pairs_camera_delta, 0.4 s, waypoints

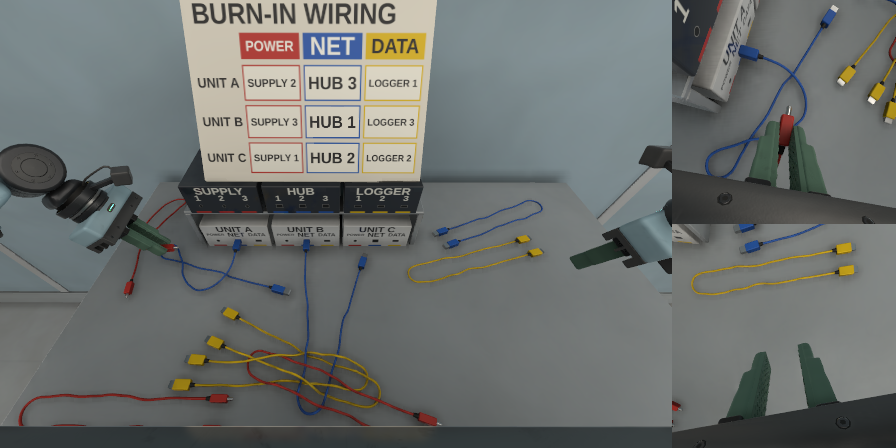R 384 50 422, -10 42 90, 94 -25 23, 28. L -341 41 544, 50 56 66, 5 74 -67, 11. Base. Head 0 48. Camera 547, 0 -67 -74

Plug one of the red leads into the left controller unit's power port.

R: position x=+0 y=+0 z=+1 rotation rx=-0.1 ry=+0.0 rz=+0.0 | L: position x=+27 y=+3 z=+12 rotation rx=+0.0 ry=-17.1 rz=-19.4 grip=-11
